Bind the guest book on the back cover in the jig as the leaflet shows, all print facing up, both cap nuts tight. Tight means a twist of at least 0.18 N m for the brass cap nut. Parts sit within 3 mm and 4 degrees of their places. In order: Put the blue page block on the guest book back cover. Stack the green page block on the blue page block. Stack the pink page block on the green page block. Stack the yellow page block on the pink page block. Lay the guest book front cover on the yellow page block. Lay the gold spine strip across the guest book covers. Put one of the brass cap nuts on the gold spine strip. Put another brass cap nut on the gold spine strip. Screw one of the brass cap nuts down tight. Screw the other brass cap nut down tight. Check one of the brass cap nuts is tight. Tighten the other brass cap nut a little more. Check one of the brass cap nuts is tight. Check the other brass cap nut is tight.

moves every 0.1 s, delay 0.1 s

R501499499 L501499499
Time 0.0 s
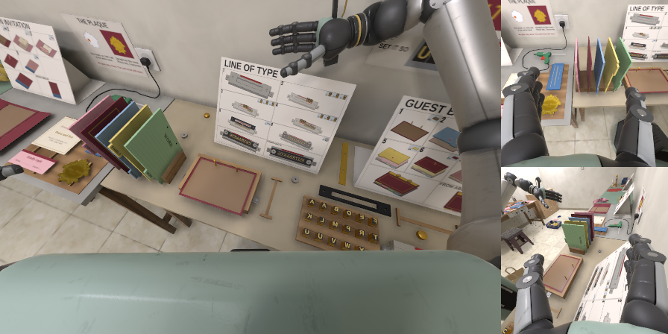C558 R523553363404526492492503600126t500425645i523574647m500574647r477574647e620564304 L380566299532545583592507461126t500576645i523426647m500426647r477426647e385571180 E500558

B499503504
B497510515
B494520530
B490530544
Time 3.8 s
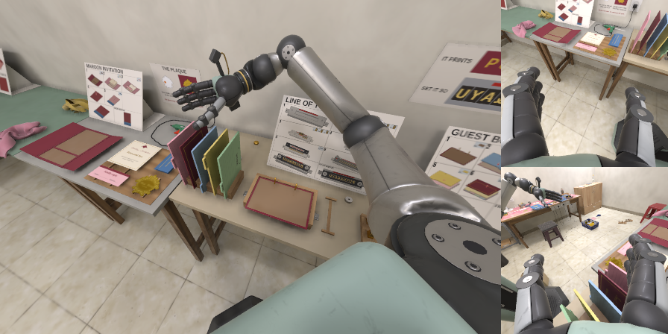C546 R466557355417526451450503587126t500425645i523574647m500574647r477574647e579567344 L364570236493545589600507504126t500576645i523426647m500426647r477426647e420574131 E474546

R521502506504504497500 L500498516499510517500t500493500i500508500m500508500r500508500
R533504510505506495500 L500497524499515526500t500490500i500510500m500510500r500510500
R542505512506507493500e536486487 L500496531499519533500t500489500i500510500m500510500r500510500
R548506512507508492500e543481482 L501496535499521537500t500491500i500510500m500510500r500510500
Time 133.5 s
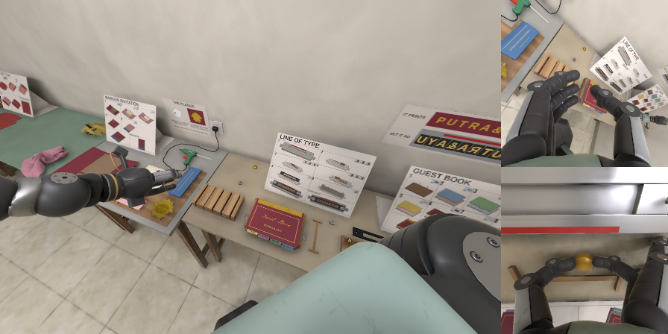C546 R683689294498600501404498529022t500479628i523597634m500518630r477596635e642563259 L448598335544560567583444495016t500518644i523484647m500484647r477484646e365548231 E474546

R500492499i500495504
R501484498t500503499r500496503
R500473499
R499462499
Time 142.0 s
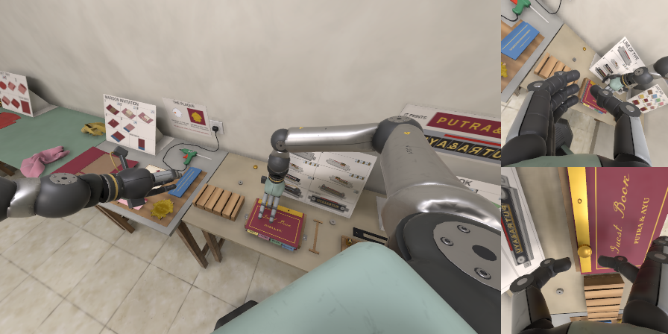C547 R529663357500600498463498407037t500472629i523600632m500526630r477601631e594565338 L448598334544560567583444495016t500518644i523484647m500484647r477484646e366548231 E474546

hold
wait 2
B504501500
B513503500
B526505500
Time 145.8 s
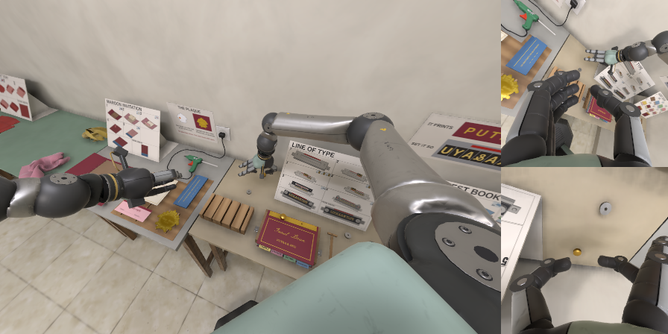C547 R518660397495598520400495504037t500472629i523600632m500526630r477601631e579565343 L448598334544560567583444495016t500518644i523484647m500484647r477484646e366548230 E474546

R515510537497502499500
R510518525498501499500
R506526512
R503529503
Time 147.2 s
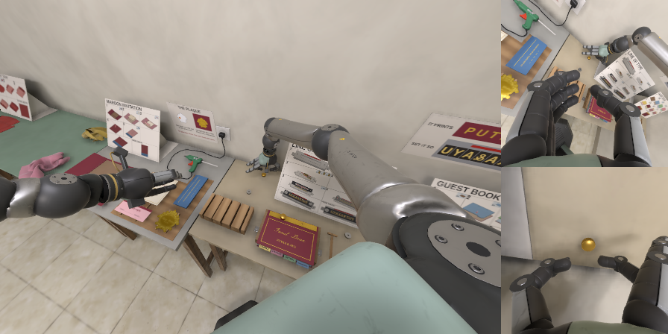C547 R525678414497599514400496506037t500472629i523600632m500526630r477601631e560575344 L448598334544560567583444495016t500518644i523484647m500484647r477484646e366548230 E474546

R494521499502502500500
R497518499
R499513499501500500500
R500508498501500500500
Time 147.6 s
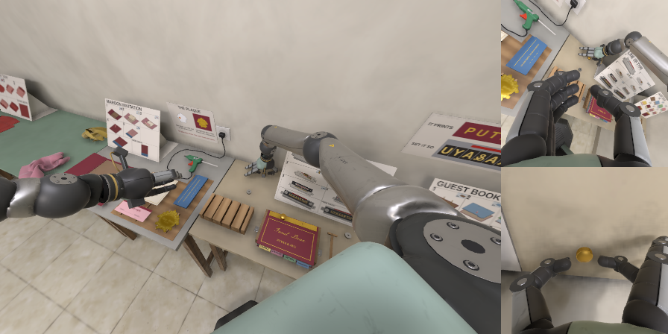C547 R523686415498599517400497509037t500472629i523600632m500526630r477601631e554580343 L448598334544560567583444495016t500518644i523484647m500484647r477484646e366548230 E474546

R501503498
R501500498i500502498
Rt500500501i500502498
hold
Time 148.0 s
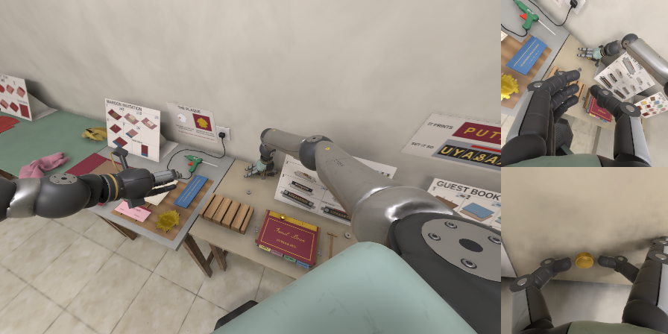C547 R523689415498598518400497509037t500472628i523600631m500526630r477601631e552582342 L448598334544559567583444495016t500518644i523484647m500484647r477484646e366548230 E474546

Rt500501501i500503497m500498500r500502498
Rt500505501i500502498m500495500
Rt500508500m500492500
R500499498t500511500m500490500
Rt500500499i500501499m500498499r500502498
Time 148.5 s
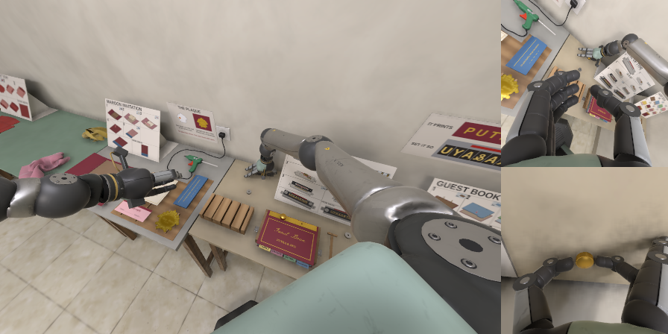C547 R523689415498598518400497509027t500477629i523600631m500521630r477600631e552582342 L448598334544559567583444495016t500518644i523484647m500484647r477484646e366548230 E474546

Rt500501499i500498502m500496498r500498501
Ri500495504r500496504
Rt500502499i500494505r500495504
Rt500503499i500493505m500496499r500496503
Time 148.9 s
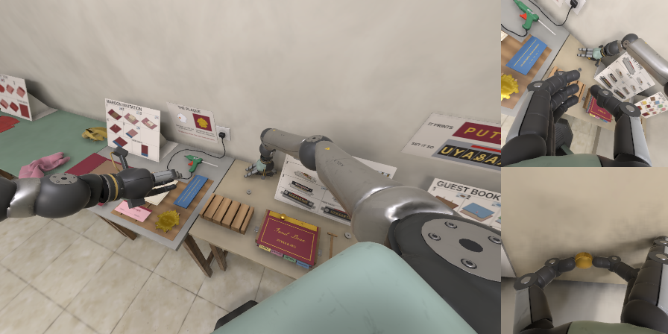C547 R523689415498598517400496509022t500478628i523599632m500518630r477596635e552582342 L448598334544560567583444495016t500518644i523484647m500484647r477484646e366548230 E474546

Ri500493505
Ri500493505r500496503
R501497498500500500500t500503499m500496499
R501491498
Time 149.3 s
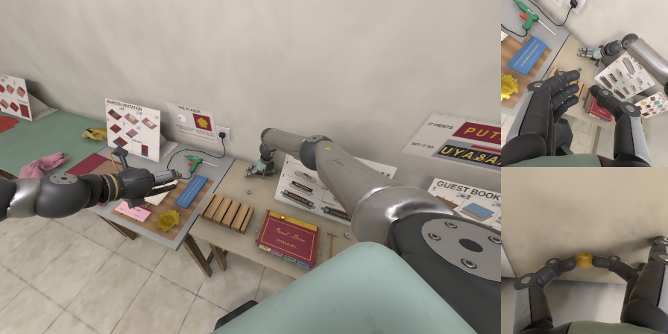C547 R523688415497598517400496509022t500479628i523597634m500518630r477592638e552582342 L448598334544559567583444495016t500518644i523484647m500484647r477484646e366548230 E474546

R501484498501500499500t500504499i500493505r500499500
R502472498i500493504
R501462497i500493504m500495498
R499453495i500494503r500496502
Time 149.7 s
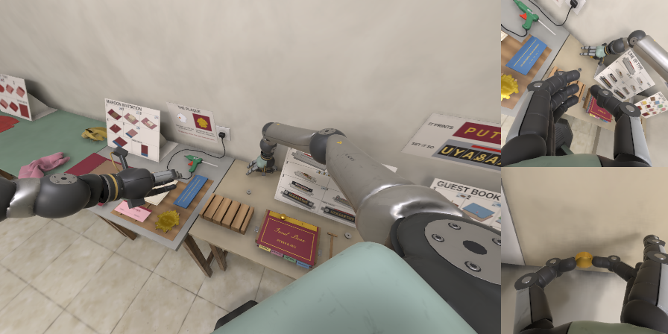C547 R523680415498598518400496509021t500479628i523589640m500518630r477590639e559577343 L448598334544560567583444495016t500518644i523484647m500484647r477484646e366548230 E474546

R496450489i500495503r500494503
R490462475503500501500
R484478461506499502500r500495503
R482489452506498502500
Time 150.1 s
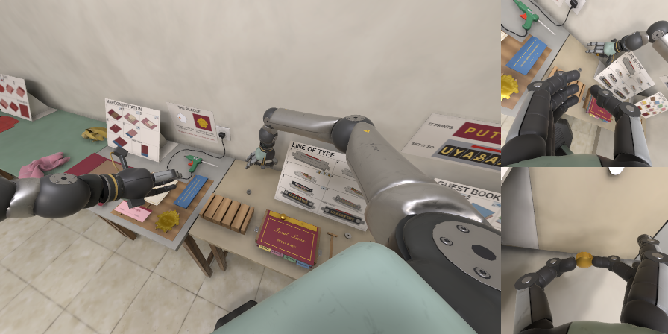C547 R520662407497598522400495508021t500479629i523583643m500518630r477585642e572568344 L448598334544559567583444495016t500518644i523484647m500484647r477484646e366548230 E474546

R480492448506499502500
R480494445505499502500
R481494443503498502500
R484494444501496501500
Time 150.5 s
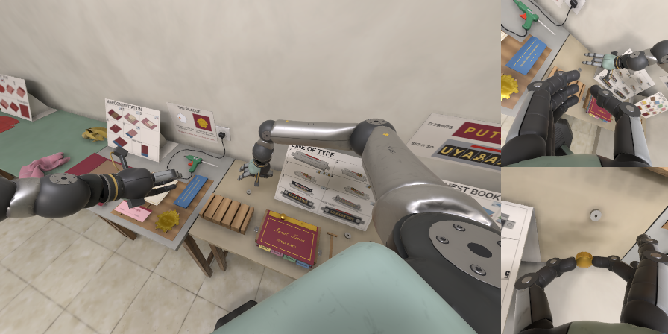C547 R511659385494595530401491506021t500479629i523583643m500518630r477582643e583569341 L448598334544559567583444495016t500518644i523484647m500484647r477484646e366548230 E474546

R487494444499494500500
R491495442497490499500e497498501
R495496442496486498500e495487504
R503497444495481496500e499483504
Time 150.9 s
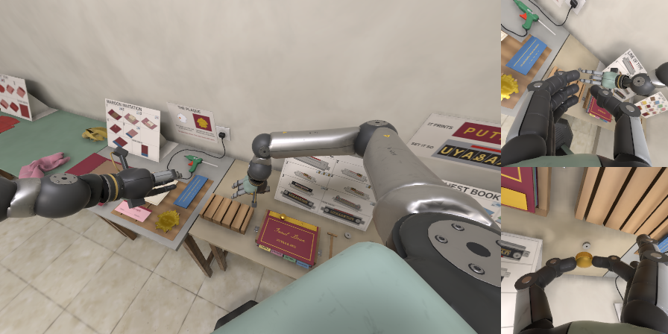C547 R506657360490595528401492494021t500479629i523583643m500518630r477582643e584570341 L448598334544559567583444495016t500518644i523484647m500484647r477484646e366548230 E474546

R512498446494476495500e506487500
R525500450494473495500e519486495
R538502459495473496500
R548504471496473497500
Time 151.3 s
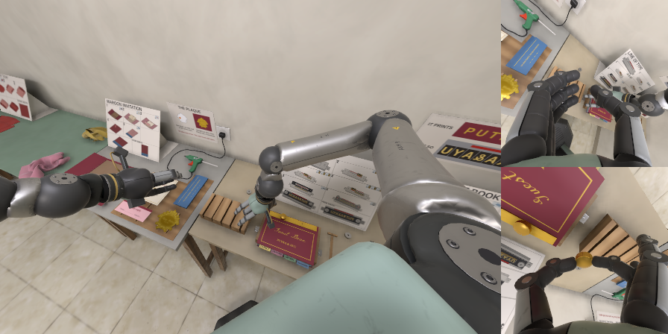C547 R514657338489598517409497459021t500479629i523583643m500518630r477582643e588563341 L448598334544559567583444495016t500518644i523484647m500484647r477484646e366548231 E474546

R555506481497472498500
R558506491499472500500
R557506498500473500500
R554507503500475500500
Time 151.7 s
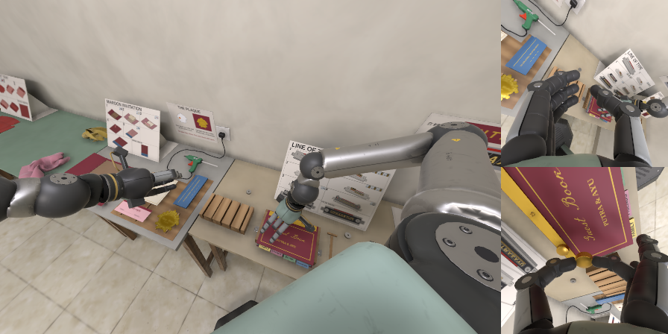C547 R537659331485598509433497426021t500479629i523583643m500518630r477582643e613561325 L448598334544559567583444495016t500518644i523484647m500484647r477484646e365548230 E474546

R549507506499477500500
R538507506500481500500
R523508504500488500500
R512506501500494499500
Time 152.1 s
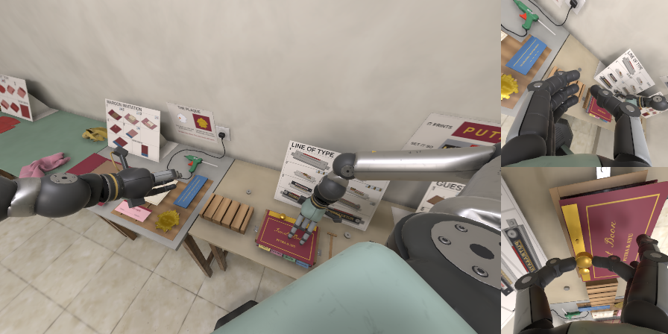C546 R556663333483598504459496409021t500479629i523583643m500518630r477582643e629557307 L448598335544560567583444495016t500518644i523484647m500484647r477484646e365548231 E474546

R504502500
hold
hold
Ri500502499r500502499
Ri500504498r500504498
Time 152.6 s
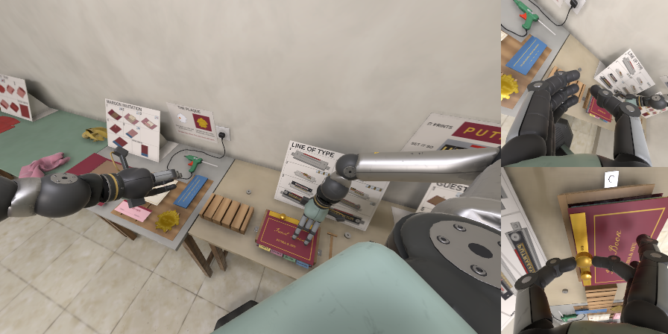C547 R558664334483599503462497408021t500479629i523583643m500518630r477582643e630557305 L448598335544560567583444495016t500518644i523484647m500484647r477484646e365548231 E474546

hold
Ri500504498r500504498
Ri500504498r500504498
Ri500504498r500504498
Ri500504497r500504497
Ri500501499r500502499
hold
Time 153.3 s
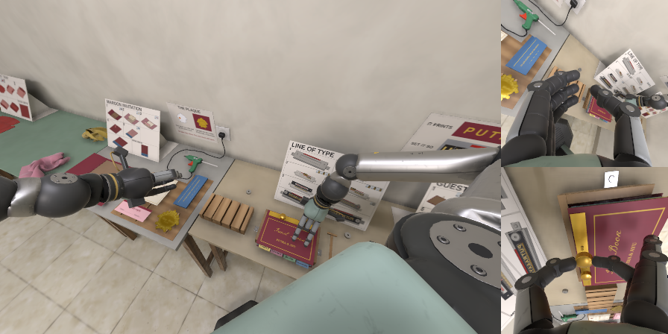C547 R558664334483599503462497408021t500479629i523591639m500518630r477590639e630557306 L448598335544560567583444495016t500518644i523484647m500484647r477484646e365548231 E474546

hold
R499507500
R498515501
R497514501
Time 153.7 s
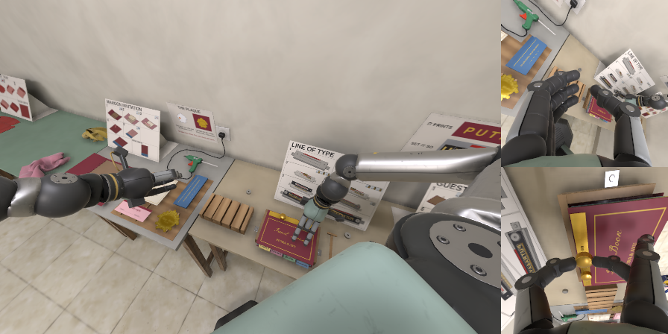C546 R558665334483599503462497408021t500479629i523586642m500518630r477591639e630557306 L448598335544560567583444495016t500518644i523484647m500484647r477484646e365548231 E474546

R498508500
R500504499
R500503498
R499502498
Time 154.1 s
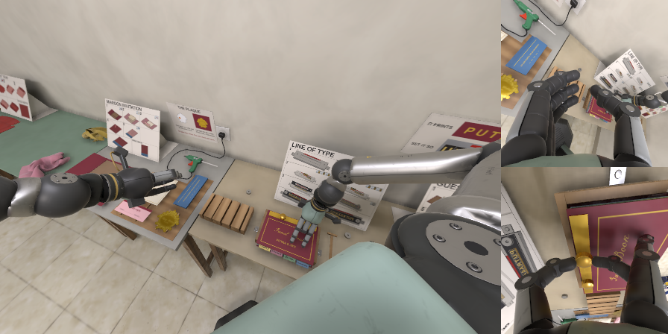C547 R557670334484599503462497408021t500479629i523586642m500518630r477591639e628559309 L448598334544560567583444495016t500518644i523484647m500484647r477484646e365548231 E474546

R499502499
hold
hold
Rt500502499i500501499m500496498r500501499
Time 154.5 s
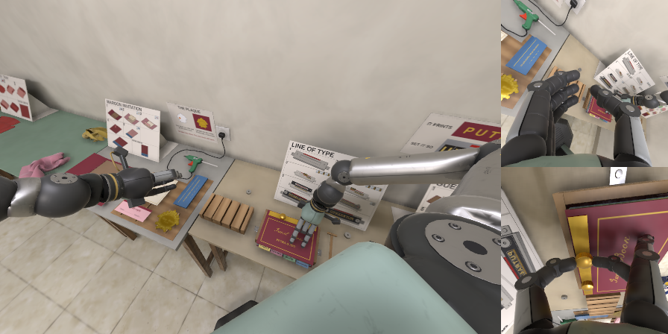C546 R557671334483599503462496408021t500480628i523586642m500518630r477591639e628559309 L448598335544560567583444495016t500518644i523484647m500484647r477484646e365548231 E474546

Rt500501500i500501500m500499500
Rt500499500m500500501r500501500
Rm500501500
Rt500499500i500501499r500499501
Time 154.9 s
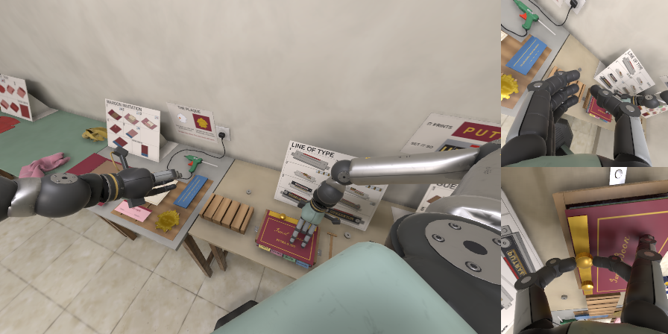C546 R557671334483599503462496408022t500479628i523586642m500519631r477592638e628559309 L448598335544560567583444495016t500518644i523484647m500484647r477484646e365548231 E474546

Rt500498500i500502498m500501499
Rt500496500i500503498m500504499r500501499
Rt500492501i500506496m500508500r500505496
Rt500494501i500509494m500506501
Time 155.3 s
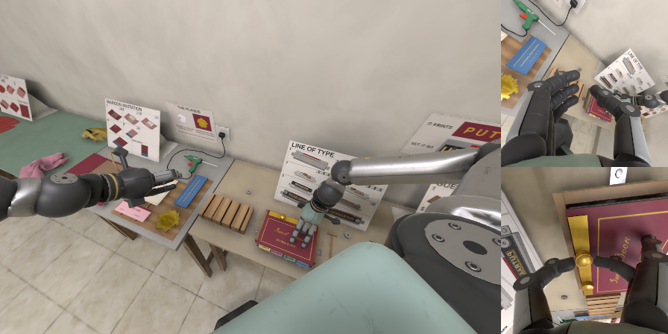C547 R557671334483599503462496408027t500477628i523589640m500521630r477591639e628559309 L448598335544560567583444495016t500518644i523484647m500484647r477484646e365548231 E474546

Ri500510492
Rt500499500i500508493m500501500r500511491
Rr500510492
Ri500505495
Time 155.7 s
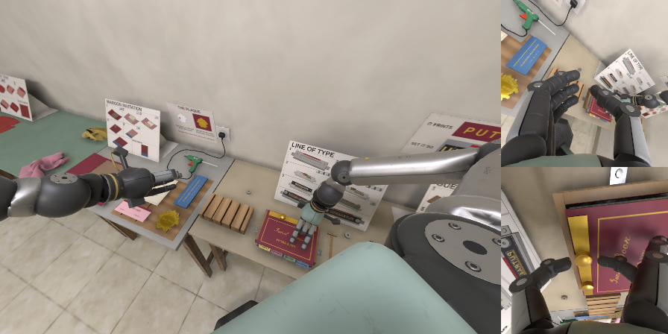C547 R557671334483599503462497408037t500472629i523597634m500526631r477593637e628559309 L448598335544560567583444495016t500518644i523484647m500484647r477484646e365548231 E474546

hold
Rr500503497
R500497499
R500494499
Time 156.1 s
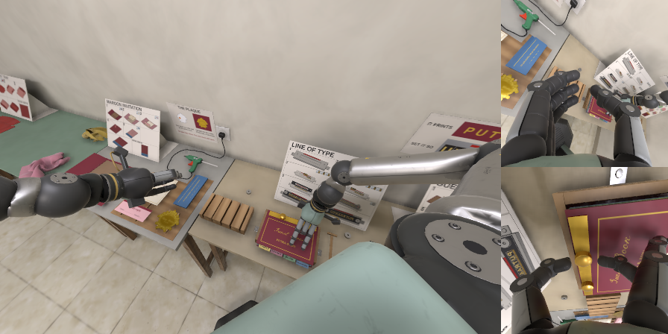C547 R557671334483599503462497408037t500472629i523597634m500526630r477601631e628559309 L448598335544560567583444495016t500518644i523484647m500484647r477484646e365548231 E474546

R501489499r500503497
R501484499
R502483499
R502485499500499500500
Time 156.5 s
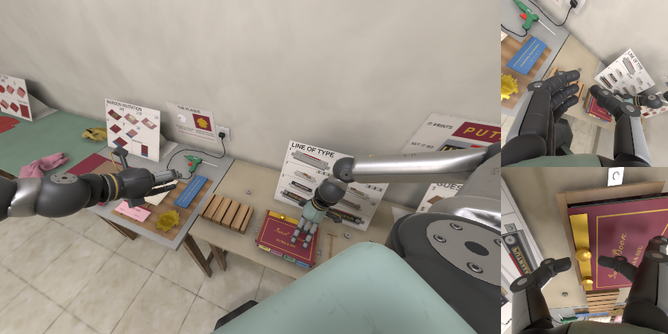C547 R558667334483599503462497408037t500472629i523597634m500526630r477600631e629558307 L448598334544560567583444495016t500518644i523484647m500484647r477484646e365548231 E474546

R501492499
R500497500
hold
hold
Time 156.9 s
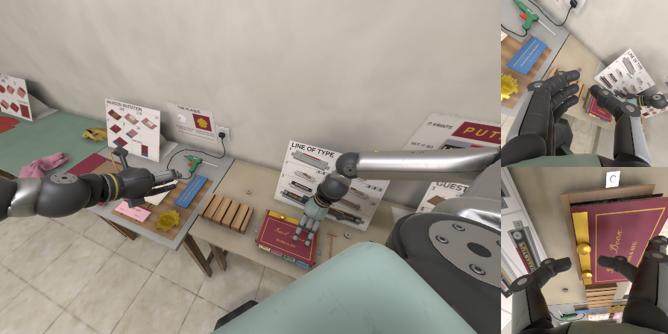C547 R558663335483599503463497407037t500472629i523597634m500526630r477600631e630557306 L448598335544560567583444495016t500518644i523484647m500484647r477484646e365548231 E474546

Ri500504496
Rt500495506m500506506
Rt500481515m500520514
Rt500463517m500537516
Rt500463512m500540510
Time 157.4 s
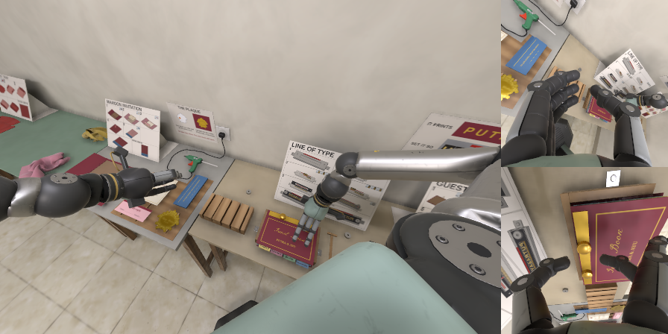C547 R558663335483599503463497407049t500467635i523597634m500533637r477600631e630557306 L448598335544560567583444495016t500518644i523484647m500484647r477484646e365548231 E474546

Rt500469503i500504497
Rm500513499
Rt500492498
Rt500497499i500504496
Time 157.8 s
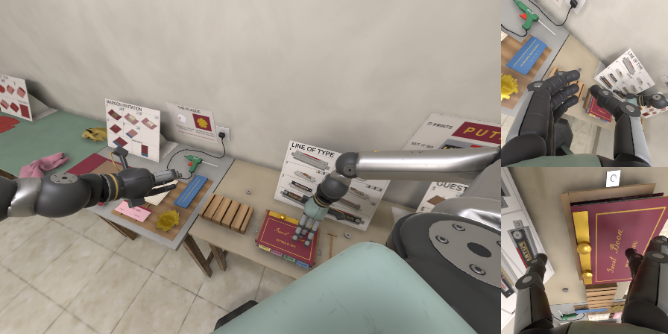C547 R558663335483599503463496407126t500427646i523598633m500573647r477600631e630557306 L448598335544560567583444495016t500518644i523484647m500484647r477484646e365548231 E474546

Rt500500499m500499500r500502498 L501500498
R499499499500500498500t500504500m500495500 L507506494499499498500
R499499499499500495500t500508500m500492500 L516513490498498497500
R498499499498501492500t500510500m500490500 L524521486497496495500
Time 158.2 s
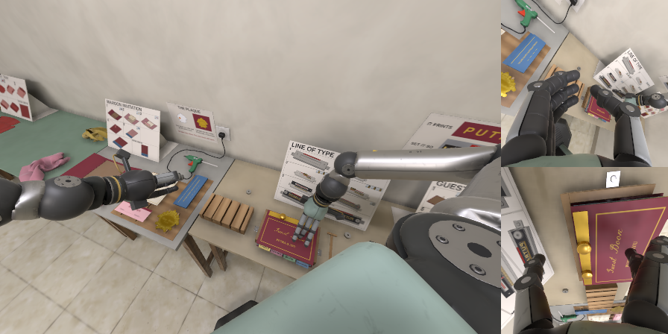C546 R558663335485599503463497407125t500428645i523598633m500570647r477600632e630557306 L450600333545559567582443496016t500518644i523484647m500484647r477484646e365549231 E474546

R498499500498501490500t500510499m500490499 L531527482496495494500
R498499500499500491500t500508499m500489499 L534530480496495493500
R499500500499498494500t500507500m500489500 L536530479496495493500
R499502499500492497500t500506500m500489500 L537530478496494493500
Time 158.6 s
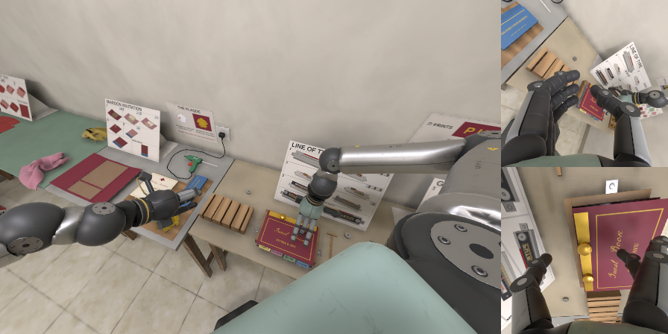C547 R558663335498600500462499407100t500439645i523598633m500557646r477600632e624559315 L464612326545559566576435506016t500518644i523484647m500484647r477484646e367556237 E474546

R500503498500483499500t500507500m500489500 L537531478496494492500e512529519
R500502498500469500500t500507500m500488500 L537532478496495492500
R500500499500456500500t500508499m500488500 L536531479495495493500
R499499499501451500500t500508499m500488500e498496503 L536530479495495493500
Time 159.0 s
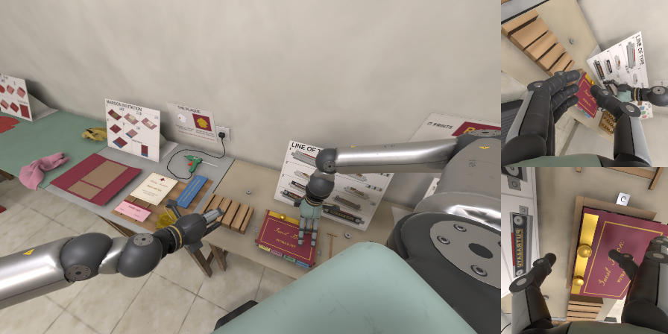C547 R558664335499600500497500400080t500446645i523598633m500544646r477600632e622560317 L480626317546559566567428517016t500518644i523484647m500484647r477484646e372570245 E474546

R499499499501450500500t500509500m500488500 L536531478496495492500
R500499499500450500500t500509500m500488500 L536531478496494492500
R500499498500450499500t500509500m500488500 L536531478496494493500
R500499499501450500500t500509500m500495500 L536530479496495493500
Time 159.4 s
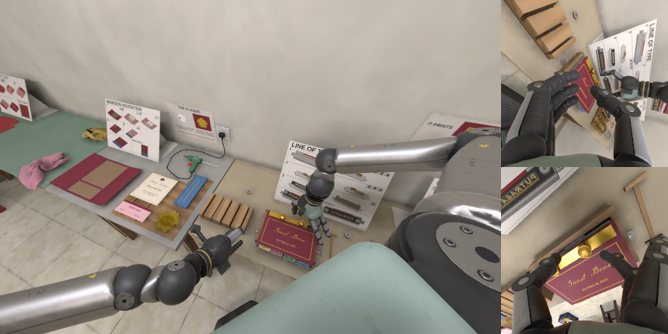C547 R558664335499600500568500426057t500455645i523598633m500530647r477600632e621559317 L497640308547559566557423528016t500518644i523484647m500484647r477484646e381590248 E474546

R500499498500450500500t500510500m500495500 L536530479496495492500
R500499498500451500500t500511500 L535530479496494492500
R499499499500450500500t500512500 L536531479496494493500
R499499499501449500500t500512500 L536530480496495493500
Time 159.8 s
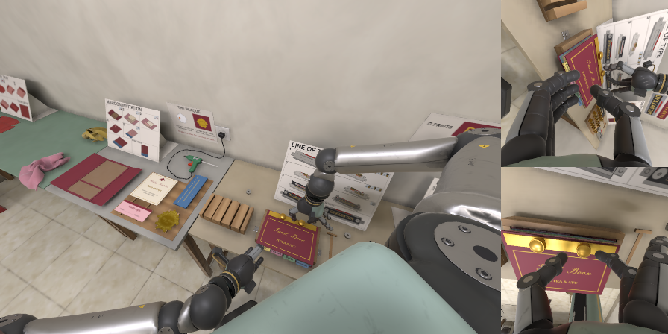C547 R558664335499600500600501503039t500467645i523598633m500523647r477600632e621559317 L514656299548558565544419539016t500518644i523484647m500484647r477484646e399614245 E474546

R499499499501449500500t500506499i500503497m500489497r500502498 L534528482496495493500
R500499499500450500500t500501500i500504496m500499500r500503497e498498502 L528524490497496495500
R500500499500453500500t500502500 L524519499499497497500
R499503499500470500500t500502500m500505501 L519514508499498498500
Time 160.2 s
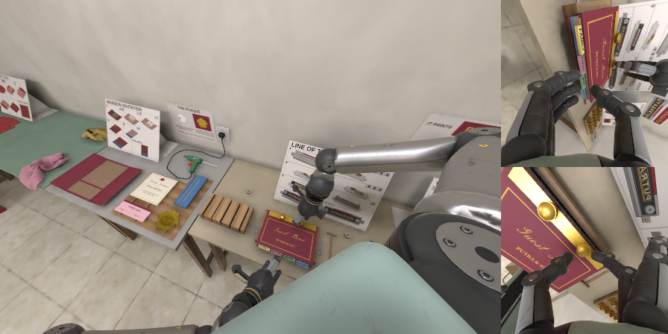C546 R557664335499600500571501570030t500473645i523598633m500520646r477599632e621559318 L527667295549557566535418545016t500518644i523484647m500484647r477484646e413625243 E474546

R499506499t500503500 L515511513
R499506499 L510508512
R500505499 L506505509
R500503498501500500500 L503503507
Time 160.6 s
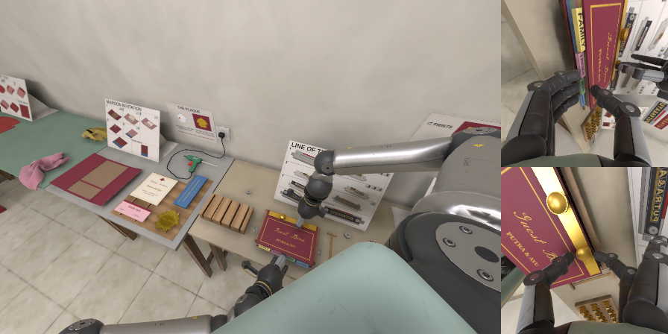C547 R557667335499600500565501576030t500475645i523598633m500523646r477599632e620560318 L532671299549558566535418546016t500518644i523484647m500484647r477484646e418626244 E474546

R499502498 L503502505
L501501502
hold
hold
